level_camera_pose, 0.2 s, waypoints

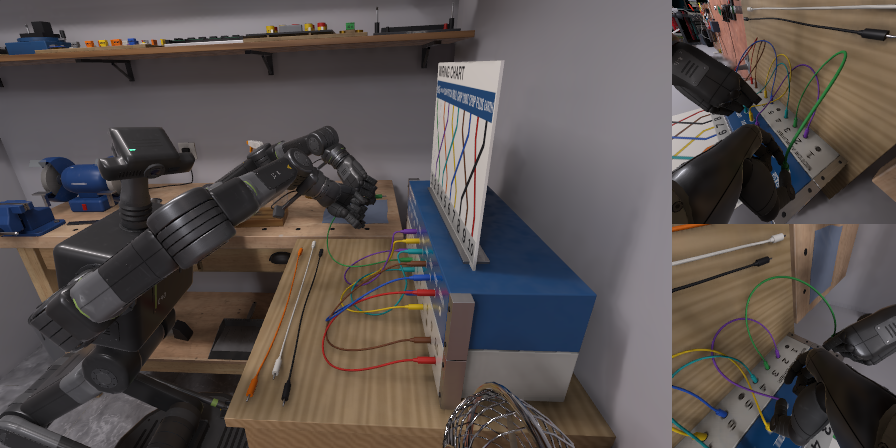R 54 357 769, 74 54 -40, 23 36 90, 12, tips 17 28 106, 17 66 108, 7 44 74, -10 41 65, -22 39 59. L 101 343 942, 81 56 16, 2 -31 95, 1, tips 17 -35 106, 18 -57 108, 6 -45 63, -10 -43 55, -22 -42 51. Base. Camera 513, -2 41 91, 100 4 0
R513589442574554460523536590012t500500500i500500500m500500500r500500500l500500500 L525586486581556516502469595001t500500500i500500500m500500500r500500500l500500500 B500500500

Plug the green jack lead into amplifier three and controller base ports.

R509587429570554453531536588012l500499499 L526586484581557515504469595000t500493496i501506496m500501500r499500500
